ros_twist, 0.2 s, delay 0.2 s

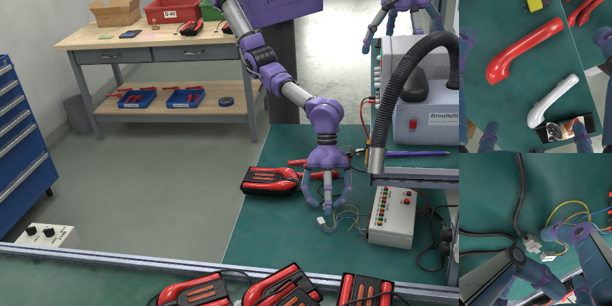R 810 -309 20, 37 -27 -89, 74 -49 46, 56, tips 0 34 122, 24 0 179, 0 110 179, -35 0 178. L 738 14 423, 0 0 -100, -36 -93 0, 195, tips 0 110 179, 110 0 179, 0 -110 179, -110 0 179. Camera 1725 -931 926, -80 29 -53, 41 90 -13

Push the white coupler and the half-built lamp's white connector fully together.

right_twist: {linear: {x: 0.070, y: -0.087, z: 0.032}, angular: {x: -0.05, y: -0.09, z: 0.51}}
right_gripper: {position: 0.056}
right_thumb: {thumb_x: 0.000, thumb_y: 0.000, thumb_z: 0.000}
right_index: {index_x: 0.000, index_y: 0.000, index_z: 0.000}
right_middle: {middle_x: 0.000, middle_y: 0.000, middle_z: 0.000}
right_ring: {ring_x: 0.000, ring_y: 0.000, ring_z: 0.000}
left_twist: {linear: {x: 0.000, y: 0.000, z: 0.000}, angular: {x: 0.00, y: 0.00, z: 0.00}}
left_gripper: {position: 0.195}
left_thumb: {thumb_x: 0.000, thumb_y: 0.000, thumb_z: 0.000}
left_index: {index_x: 0.000, index_y: 0.000, index_z: 0.000}
left_middle: {middle_x: 0.000, middle_y: 0.000, middle_z: 0.000}
left_ring: {ring_x: 0.000, ring_y: 0.000, ring_z: 0.000}
